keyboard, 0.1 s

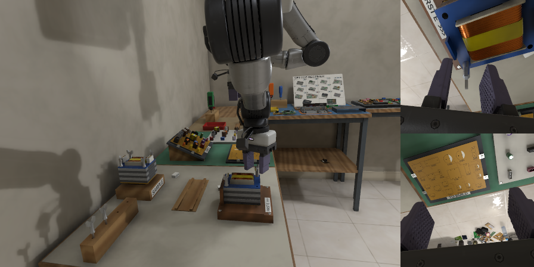R 153 126 1125, 0 100 0, 30 0 95, 94. L 141 271 645, 0 100 0, -74 0 67, 36. Base. Camera 379, -2 25 97, 100 7 0

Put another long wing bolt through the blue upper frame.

L> a1 r5
